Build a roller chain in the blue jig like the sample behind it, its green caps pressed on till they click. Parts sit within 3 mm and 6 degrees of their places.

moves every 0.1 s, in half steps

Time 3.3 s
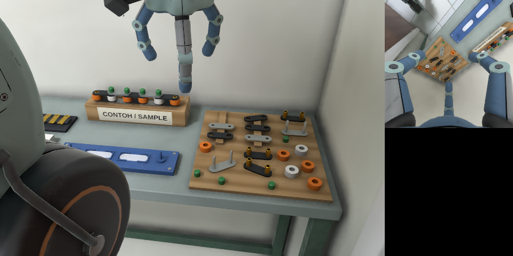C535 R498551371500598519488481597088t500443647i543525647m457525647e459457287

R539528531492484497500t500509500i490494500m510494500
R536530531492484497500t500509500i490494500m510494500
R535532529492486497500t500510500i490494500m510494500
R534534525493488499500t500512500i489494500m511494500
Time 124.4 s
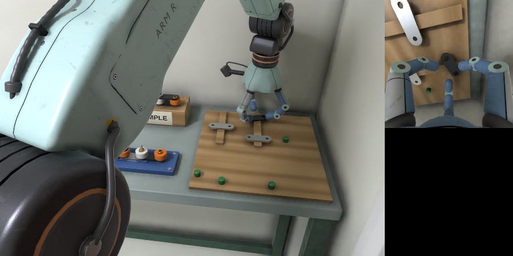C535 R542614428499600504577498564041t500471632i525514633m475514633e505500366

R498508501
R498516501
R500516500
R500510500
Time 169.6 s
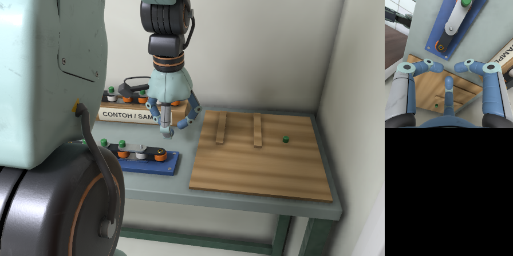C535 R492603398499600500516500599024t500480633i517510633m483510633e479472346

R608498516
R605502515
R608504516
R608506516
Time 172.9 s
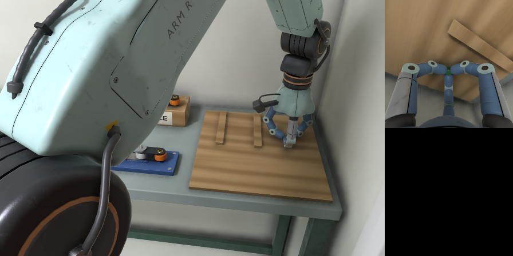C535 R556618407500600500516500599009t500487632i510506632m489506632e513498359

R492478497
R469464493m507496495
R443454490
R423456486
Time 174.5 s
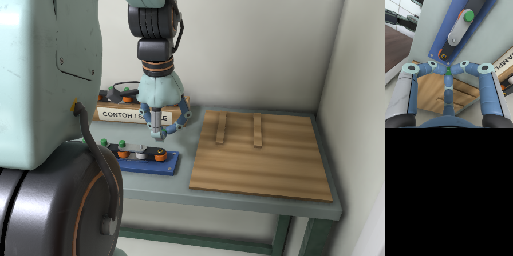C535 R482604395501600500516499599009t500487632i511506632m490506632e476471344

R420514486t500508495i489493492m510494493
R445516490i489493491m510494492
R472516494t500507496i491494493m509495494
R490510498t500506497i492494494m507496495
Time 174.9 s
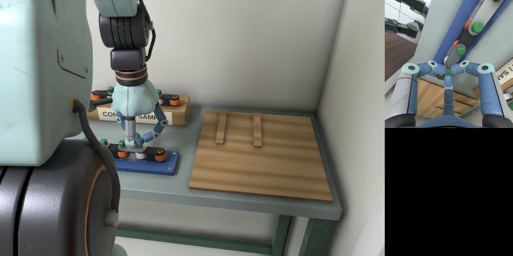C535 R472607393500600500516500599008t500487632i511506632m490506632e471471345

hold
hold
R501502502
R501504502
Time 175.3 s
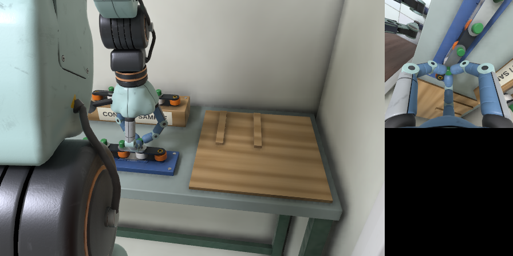C535 R472608393500600500516500599009t500487632i511506632m490506632e471471346

R501506502
R500508500
R500508500
R500508500t500504497i494496496m505497497
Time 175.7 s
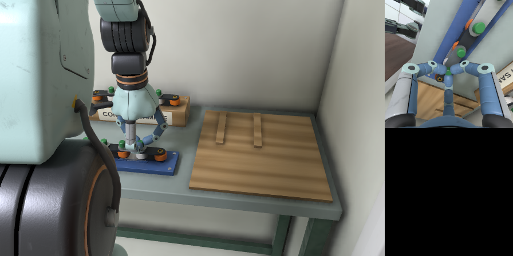C535 R472609393500600500516500599009t500487632i511505632m490506632e471472347

R500506500t500502499i498499499m502499499
Rt500499500i501500500m499500500
Rt500497500i503501500m497502500
Rt500495500i504502500m496502500
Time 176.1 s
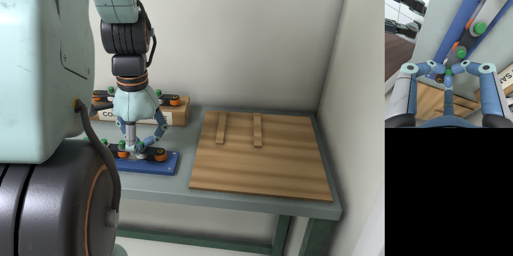C535 R472610393500600500516500599013t500484632i513507633m487507632e471473348

hold
Rt500498500
Ri501501500m499501500
R500498500i501501500m499501500
R500486500
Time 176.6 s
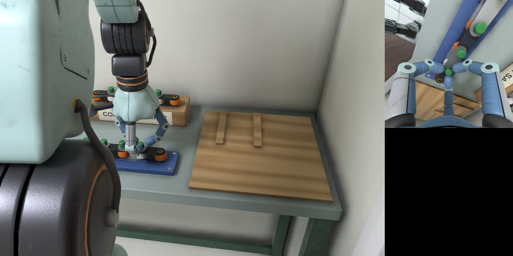C535 R472610393500600500516500599020t500481632i516508633m485508632e471473348

R499476498
R499482498
hold
hold
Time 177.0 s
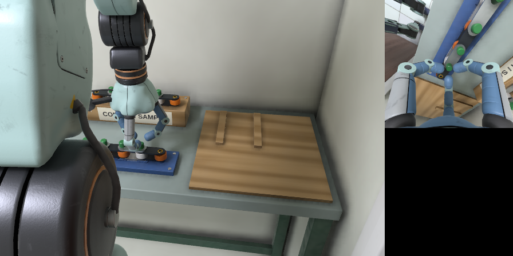C535 R472606392500600500516500599021t500482632i516509633m484509632e471471345

R501500502t500505500i495498500m504498500
hold
R500498500t500505500i495498500m504498500
Rt500504500i495497500m504498500
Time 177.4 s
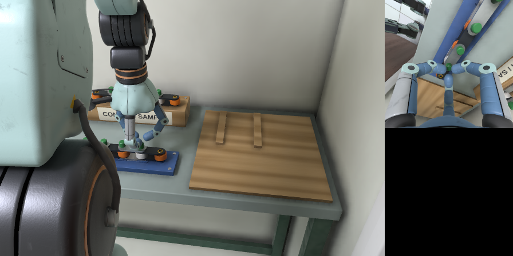C535 R472606393500600500516500599012t500486632i512507633m488507632e471471345

Rt500504500i495497500m504498500
Rt500504500i495497500m504498500
Rt500504500i495497499m504498500
Rt500504500i496497499m504498500
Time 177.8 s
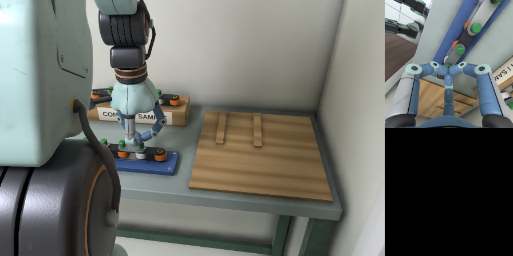C535 R472606393500600500516500599001t500491632i507504633m492505633e471471345

Rt500505500m504497500
Rt500501499i497498498m502499498
Rt500503498i495497497m504498497
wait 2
R500510500
R500520500
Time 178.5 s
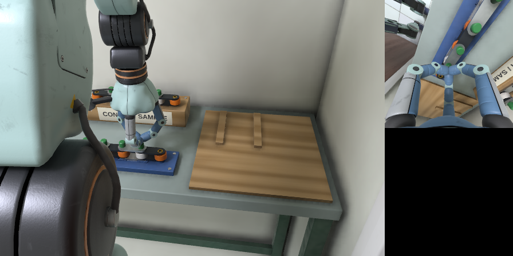C535 R472607393500600500516500599000t500492633i506504634m493504633e471471345

R500530500
R500538500t500505497i492496495m507496495
R501538497t500510494i486492489m514492490
Rt500515491i480488484m520489485
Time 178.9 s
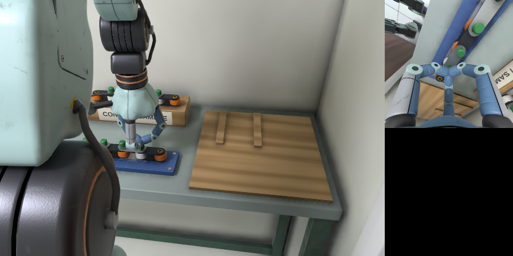C535 R472609393500600501516499599000t500493629i505504630m493504630e471472347

hold
Ri481489486
R500530500t500513493m518490487
R500510500t500509496i487492491m513492492
R497490499t500501500i497498498m504498498
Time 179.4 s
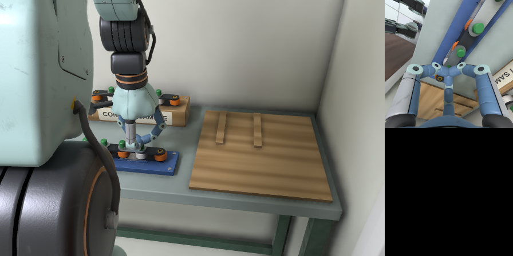C535 R472608393500600501516499599000t500494631i505503631m494503631e471472347

R480484501t500494502i505502502m496502502
R462482504t500502501i498499501m503499501
R454492506t500503499i495497497m504498498
R456504507t500509495i488493491m511494492
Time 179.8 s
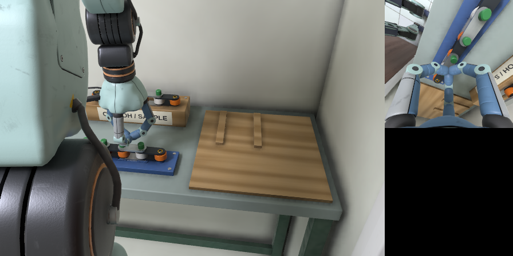C535 R465605394500600500516500599000t500492633i506504633m493504633e468471345

R473514505t500510493i486492488m513493489
R492520502t500505497i492495494m507496495
R500528500t500501499i497498498m502499499
R502536499t500503498i494497496m505497497
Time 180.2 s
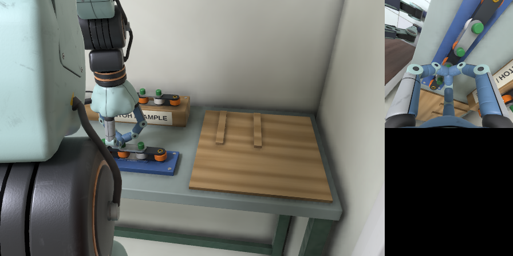C535 R462608394500600501516499599000t500493631i505503631m494503631e466472348

R501536497t500509495i488493491m512494492
Rt500513493i482490486m517490487
hold
hold
hold
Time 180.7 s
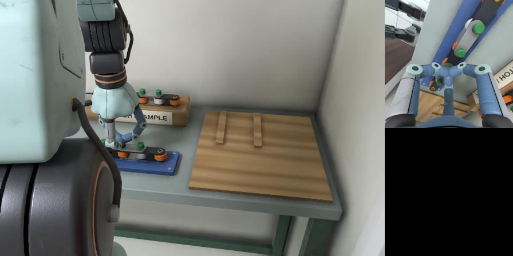C535 R462609394500600501516499599000t500494629i506504629m494504629e466473348

R502510499m517490488
R497490499t500509496i487492491m513493492
R481482503t500501499i496497497m504498497
R463482506t500502502i498499502m503499502
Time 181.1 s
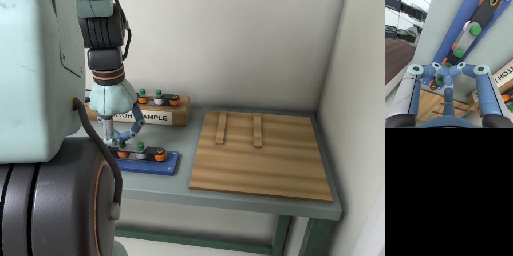C535 R460607395500600500516500599000t500494631i505503631m494503631e466472346

R453492509t500502499i496498498m503498498
R455504508t500508495i489494491m510494492
R473514505t500511492i486491488m513492489
R491520500t500506497i491495494m508496495
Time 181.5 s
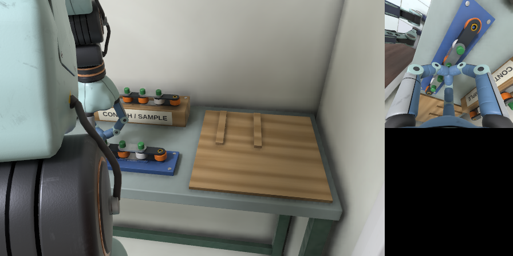C535 R451607396500600500516500599000t500494632i506504633m494503632e462473348

R500528500t500501499i497498498m503499499
R502536499t500504498i494496496m506497497
R501536497t500509494i487492490m512493491
R501534497t500514492i481489485m518490486
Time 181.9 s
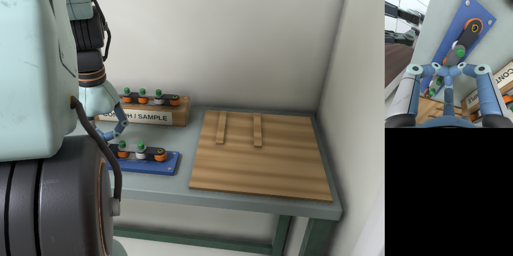C535 R451609396500600501516499599000t500494630i506504630m494504630e462474349

hold
hold
R502510499t500512494i483490488m516491489
R497490499t500505498i492494495m509495495
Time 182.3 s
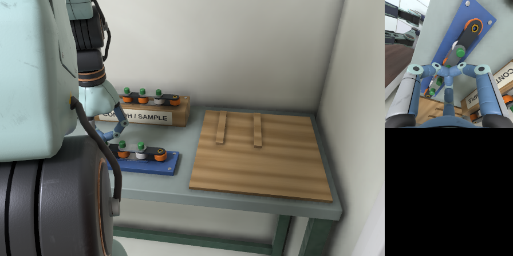C535 R451608396500600501516499599000t500494631i505504631m494504631e462473349

R481484503t500496501i502500500m499501500
R463482506t500502501i498498501m503499501
R454492506t500503499i495497497m504498498
R455506505t500509495i488493491m511494492
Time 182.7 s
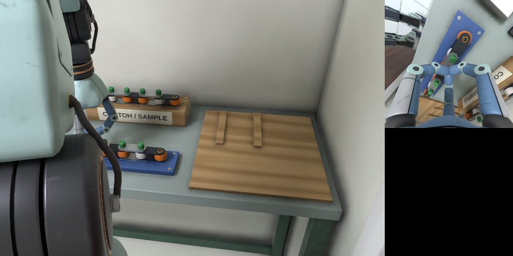C535 R445605397500600500516500599000t500493633i507504634m493504633e459473348

R472514503t500506496i492495494m507496495
R491520500t500502499i497498498m503498499
R500528500t500502499i497498498
R502536499t500504498i494496496m505497497
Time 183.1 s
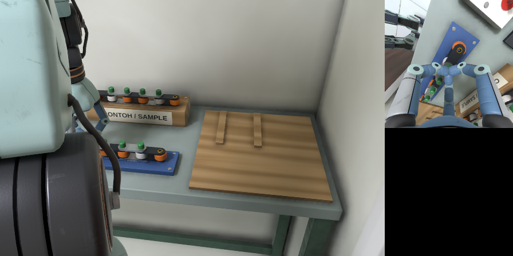C535 R441608398500600501516499599000t500493631i506504632m494504631e457475350

R502538499t500510494i487492490m512493491
Rt500514492i481489485m517490486
Rt500514492
hold
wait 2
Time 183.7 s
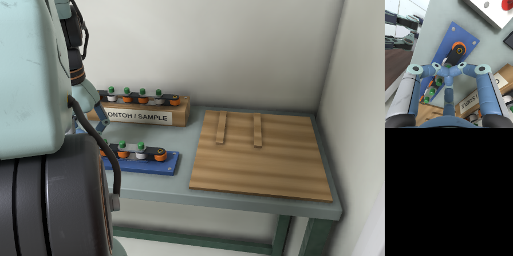C535 R441609398499600501516499599000t500494629i506504630m494504629e457475351

R502510499t500513493i482489486
R502488499t500508496i487492491m512493492
R502470499t500491501i506503499m494503499
R501456497t500481501i516509500m481511501
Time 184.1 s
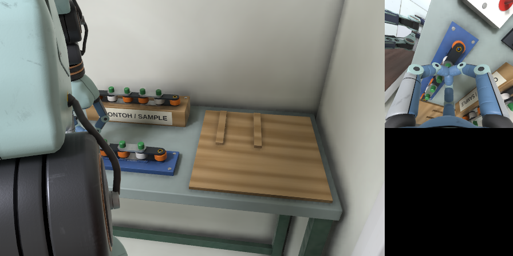C535 R441605398500600500516500599000t500493631i506504631m494504631e458473348

R496450493t500479503i517510501m480511502
R493446490t500482503i516509503m484509503
R488448486i509505501
R484454479m497502500
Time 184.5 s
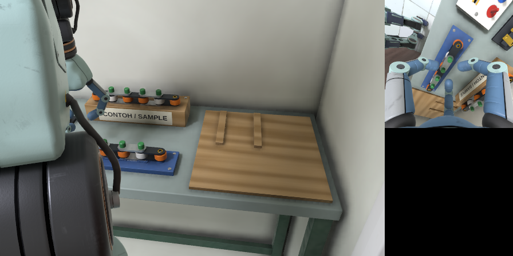C535 R439594396500600501516499599042t500470634i524514633m474515633e459468339

R481466476t500499500i502501500
R481480476t500501498
R487490484
hold
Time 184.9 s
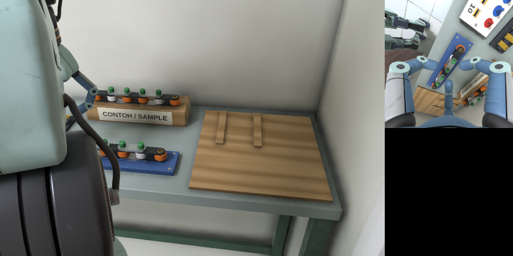C535 R436588391500600501516499599044t500470633i526515633m473515632e460465334

hold
R500502500
hold
hold
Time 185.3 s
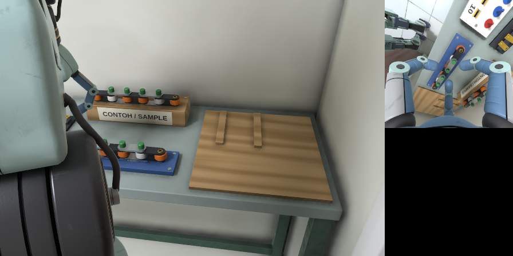C535 R436589391500600500516500599044t500470632i526515633m473515632e460465334

hold
hold
hold
hold
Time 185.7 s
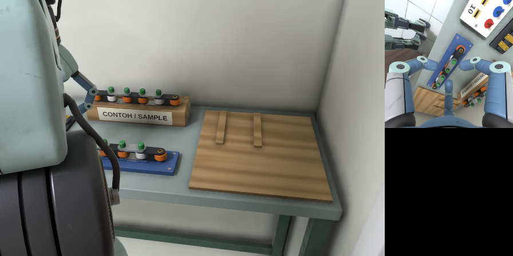C535 R436589391500600500516500599044t500470632i526515633m473515632e460465334

hold
hold
hold
hold
